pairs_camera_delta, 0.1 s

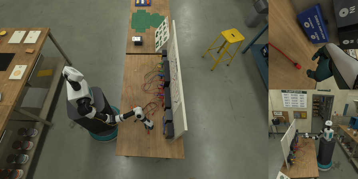R 148 392 1448, -1 85 53, 99 6 -8, 19, tips 15 23 124, 15 71 125, 7 43 74, -10 40 66, -21 39 60. Base. Camera 1562, -5 -47 -88

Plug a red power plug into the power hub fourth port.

position x=+0 y=+4 z=+3 rotation rx=-1.8 ry=-0.2 rz=-0.1 grip=-1 thumb thumb_x=+0 thumb_y=+0 thumb_z=+0 index index_x=+0 index_y=+0 index_z=+0 middle middle_x=+0 middle_y=+0 middle_z=+0 little little_x=+0 little_y=+0 little_z=+0 | base forward=+0 left=+0 turn_left=+0.0
